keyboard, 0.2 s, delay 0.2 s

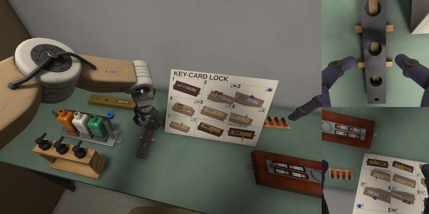R 370 260 197, 0 100 0, -100 0 5, 126, tips 0 -74 146, 0 74 147. L -57 559 375, 2 100 9, 98 0 -21, 54, tips 0 36 146, 0 -35 146. Base. Head 3 49. Camera 634, 0 75 66, 100 0 0

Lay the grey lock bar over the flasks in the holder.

L> f16 w1
